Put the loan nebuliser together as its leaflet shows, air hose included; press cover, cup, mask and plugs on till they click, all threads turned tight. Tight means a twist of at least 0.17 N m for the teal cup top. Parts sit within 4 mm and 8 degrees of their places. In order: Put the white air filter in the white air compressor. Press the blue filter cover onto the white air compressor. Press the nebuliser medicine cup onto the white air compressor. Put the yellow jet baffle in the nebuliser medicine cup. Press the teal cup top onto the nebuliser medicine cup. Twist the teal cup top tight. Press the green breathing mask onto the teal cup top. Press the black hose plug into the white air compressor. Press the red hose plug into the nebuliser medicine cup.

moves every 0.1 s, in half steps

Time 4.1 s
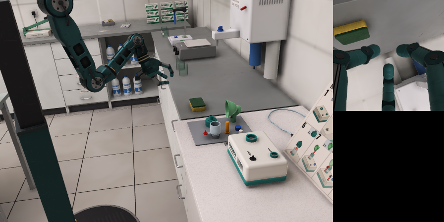C526 R492630600565567537523437574029t500477652i520511653m480511653e412610557

B500500485
B500500474
R501500498 B500500463
B500500454
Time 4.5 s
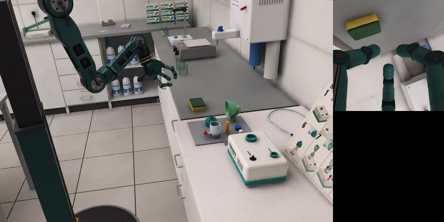C526 R497630591567567531529437572029t500477652i520511653m480511653e413610554

R501500496 B500500445
B500500437
B500500430
B500500425
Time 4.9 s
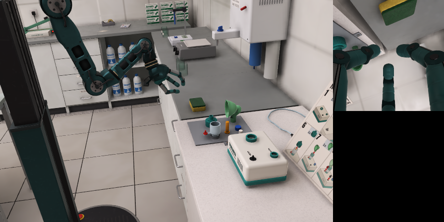C526 R505630567572567519542437566029t500477652i520511653m480511653e416610548

B500500421
B500500417
R501498498 B500500415
B500500415
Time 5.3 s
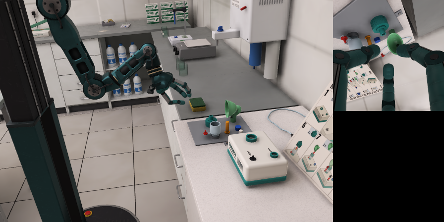C526 R509630536574567501556437554029t500477652i520511653m480511653e417610539

B500500415
B500500417
B500500421
B500500427
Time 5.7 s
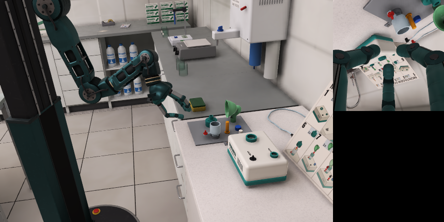C526 R506630505573567484567437540029t500477652i520511653m480511653e417610529

R499500502 B500500433
B500500440
B500500449
B500500458
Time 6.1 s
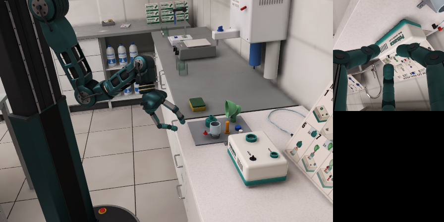C526 R499630485569567472572437528029t500477652i520511653m480511653e415610522

R501500503 B500500467
B500500478
B500500488
R501500503 B504500501
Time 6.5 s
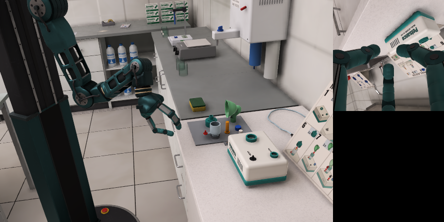C526 R496630478567567468574437524029t500476652i520511653m480511653e414610519

B515500517
B530501535
B544502551
R514506497 B554503561
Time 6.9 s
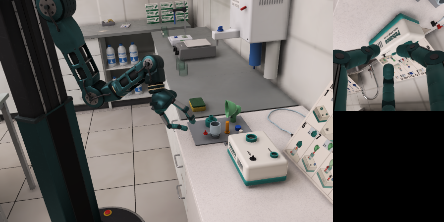C526 R508629484570566474571437530029t500476652i520511653m480511653e425610518

B561504567
B563504570
B560504566
B553503558
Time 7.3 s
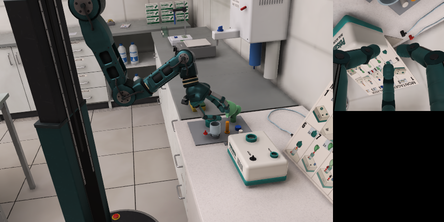C526 R544630503573567490564437545029t500476652i520511653m480511653e450610518

B543502546
B529501531
B513501515
R491496496
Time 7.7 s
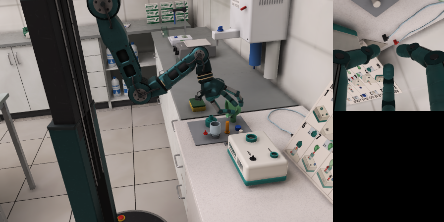C526 R556631512574567495560437550029t500476652i520511653m480511653e464610519

hold
R492496499
hold
hold
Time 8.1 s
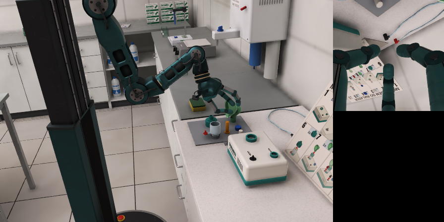C526 R554630511574567495560437550029t500476652i520511653m480511653e463610519

hold
hold
hold
R498490499495496496500 B500500500
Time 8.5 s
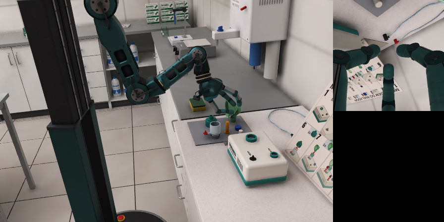C526 R554630511574567495560437550029t500476652i520511653m480511653e463610519

R504488500489490496500
R516502502475478503500
R525518501463464513500
R530526501456454524500
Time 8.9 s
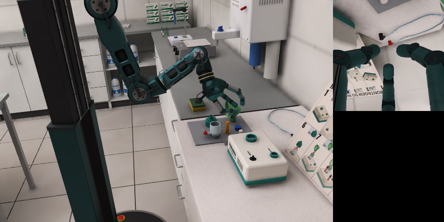C526 R557630511573568496552448567029t500476652i520511653m480511653e464609520

R528526500457452533500
R526520499467456547500
R525516501477462560500
R525514501485466565500
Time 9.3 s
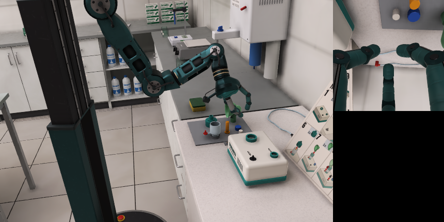C526 R562636512544590498536484592030t500476652i520511653m480511653e478604522

R522518500491468567500
R515524500496476561500
R509528499500486549500
R503526499502494533500
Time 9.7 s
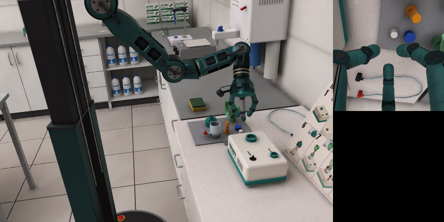C526 R565641511509600500525498597030t500476652i520511653m480511653e498591523

R500518500501498520500
R497510501
R499504502
hold
hold
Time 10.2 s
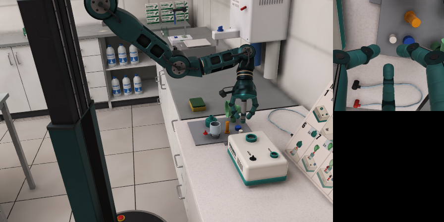C526 R564643512500600500524500597030t500476652i520511653m480511653e502587523

R499512502
R496526505
R494544509
R496556511502502501500
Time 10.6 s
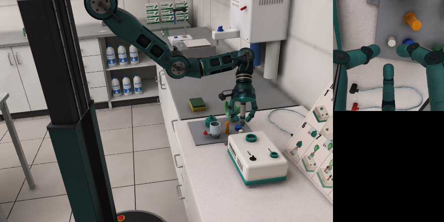C526 R564648512501600500524500597030t500476652i520511653m480511653e502588523

R497558507
R499550502500500500500
R500534500
R500520500
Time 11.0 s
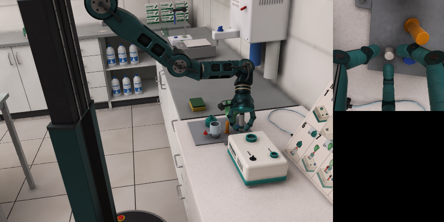C526 R563658513500600500525500597030t500476652i520511653m480511653e503586524

R500508500
hold
hold
Rt500503500i497498500m503498500
Rt500505500i495497500m505497500
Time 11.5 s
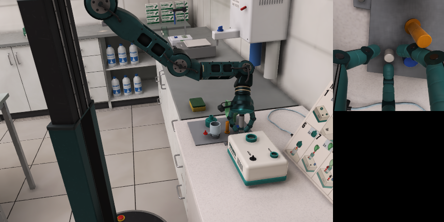C526 R563659513500600500525500597029t500477652i519511653m480511653e504586524

hold
Rt500505500i495497500m505497500
Rt500505500i495497500m505497500
Rt500505500i495497500m505497500
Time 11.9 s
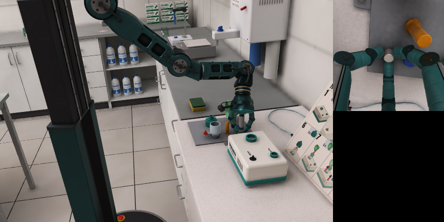C526 R563659513500600500525500597015t500484652i514508653m486508653e504586524

Rt500505500i495497499m505497499
Rt500503498i495497497m505497497
Rt500507495i489494493m511494493
Rt500512493i484491489m516491489
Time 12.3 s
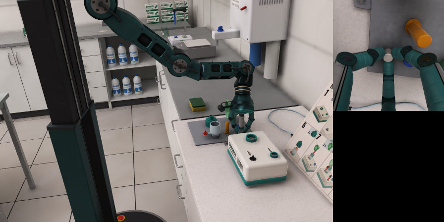C526 R563659513500600500525500597012t500485653i512507653m488507653e504586524

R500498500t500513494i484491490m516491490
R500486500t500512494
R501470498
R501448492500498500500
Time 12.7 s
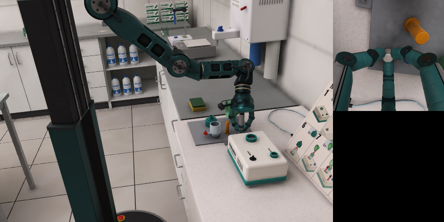C526 R563656513500600500524500597010t500486652i511506652m489506652e503587524

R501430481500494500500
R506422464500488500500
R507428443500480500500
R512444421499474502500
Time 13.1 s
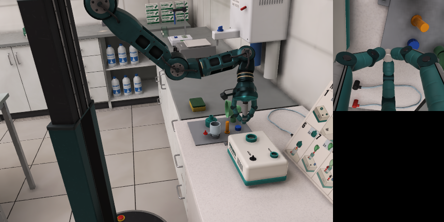C526 R564642506500600501516499599010t500486652i511506652m489506652e501589521

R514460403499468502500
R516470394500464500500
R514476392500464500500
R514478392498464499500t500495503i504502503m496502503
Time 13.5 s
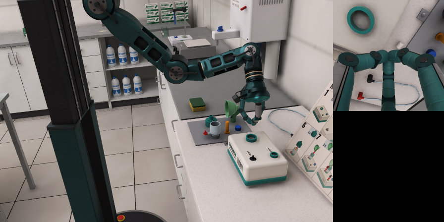C526 R567635486499600501492499600000t500492649i506503649m494503649e502588511

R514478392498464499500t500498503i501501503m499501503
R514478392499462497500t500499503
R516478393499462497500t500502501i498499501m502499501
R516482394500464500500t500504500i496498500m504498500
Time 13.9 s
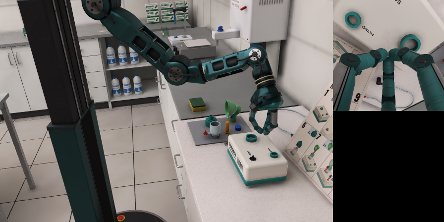C526 R570630463500600500466500594002t500490652i508504652m492504652e503585499

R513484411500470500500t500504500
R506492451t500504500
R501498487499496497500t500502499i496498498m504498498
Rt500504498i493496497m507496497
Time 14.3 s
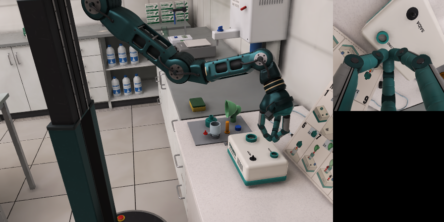C526 R572628451500600501454499589000t500492653i507504654m493504654e504580492

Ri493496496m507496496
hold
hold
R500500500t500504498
